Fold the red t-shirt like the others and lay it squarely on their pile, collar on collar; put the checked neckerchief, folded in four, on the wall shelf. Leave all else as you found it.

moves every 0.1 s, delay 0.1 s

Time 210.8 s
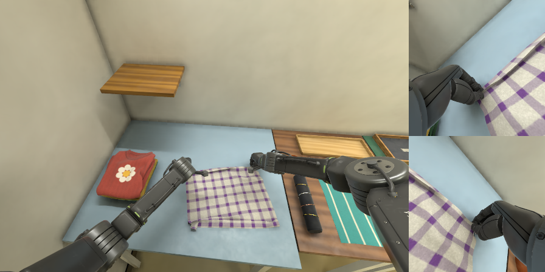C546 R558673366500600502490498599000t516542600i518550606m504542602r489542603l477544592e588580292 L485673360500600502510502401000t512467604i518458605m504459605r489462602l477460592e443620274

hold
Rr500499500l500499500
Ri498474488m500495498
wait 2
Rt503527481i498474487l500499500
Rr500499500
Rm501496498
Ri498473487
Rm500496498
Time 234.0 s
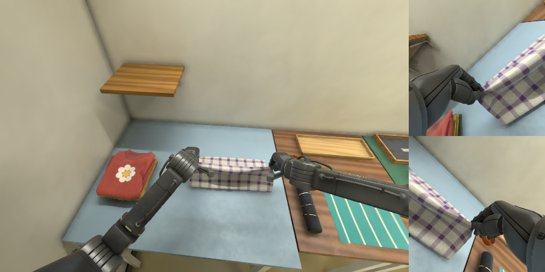C546 R567644347500599515504485599000t517547601i520553608m505535601r489539603l476540592e617574269 L494644353501599515491515402000t513465604i518458606m504460605r489462602l477460592e441622268

R502517535496502500500 L501517534496499500500e505481534
R502519534496501500500 L502518534496499500500e509481531
R502521534496501500500 L501521533496499500500
R502524533496501500500 L502524532496499500500
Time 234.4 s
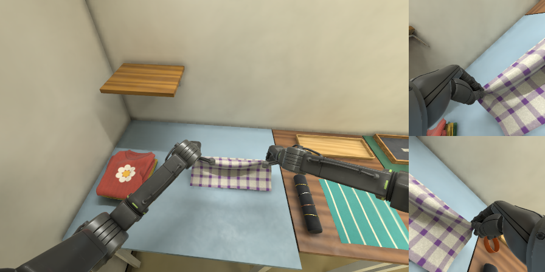C546 R568650358500600510506490599000t517547601i520553608m505535601r489539603l476540592e610576277 L495650364501600510492510401000t513465604i518458606m504460605r489462602l477460592e443617279

R502526530497501500500 L501526530497499500500
R501527526497501500500e465511523 L501527526497499500500
R501525519 L501525519498500500500t506463475
R501522514499501499500 L500523513498500500500
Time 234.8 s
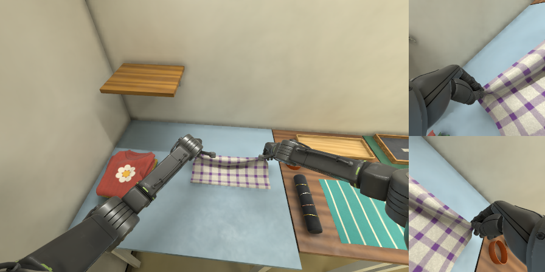C546 R569658368500600505507495600000t517547601i520553608m505535601r489539603l476540592e600579284 L496658374501600505493505400000t513465604i518458606m504460605r489462602l477460592e450612286

R500519508 L500521507
R500518504 L500518504
R500516501500500500500 L500516501
R500514499 L500513500
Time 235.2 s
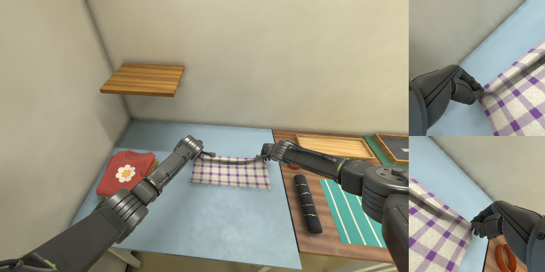C546 R569665372500600504507496600000t517547601i520553608m505535601r489539603l476540592e593582288 L496665377501600503493503400000t513465604i518458606m504460605r489462602l477460592e455609289

R499511497499500500500 L500511497500500500500
R499509494 L499509495
R499507492 L498508493499500500500
R499505492499500500500 L498506492
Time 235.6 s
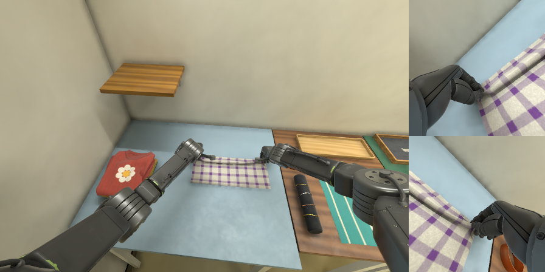C546 R569669372500600503507497600000t517547601i520553608m505535601r489539603l476540592e590585288 L496670377501600503493503400000t513465604i518458606m504460605r489462602l477460592e456608289

R499503494
R499502496
hold
hold
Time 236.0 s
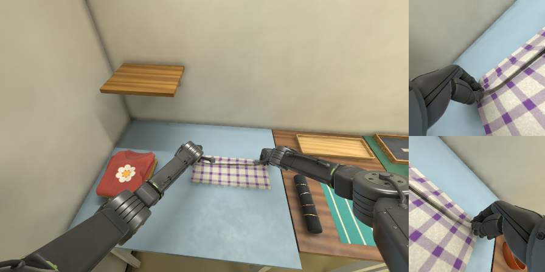C546 R569671371500600502507498600000t517547601i520553608m505535601r489539603l476540592e590586288 L496671376501600502493502400000t513465604i518458606m504460605r489462602l477460592e456609288

hold
hold
hold
hold
R500499498
hold
hold
hold
hold
R499499498
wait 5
